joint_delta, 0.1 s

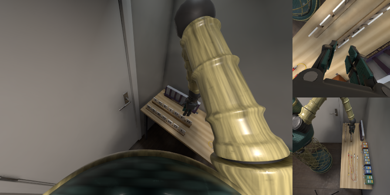R joints 117 -12 -20 110 69 -25 30, 659 -310 935, 0 0 -100, 99 -11 0, 34. Torso joints 845. Base. Head 2 48. Camera 129 1 1692, 67 2 -74, 3 -100 0

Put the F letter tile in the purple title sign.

R477497494487527498576500 B500500500
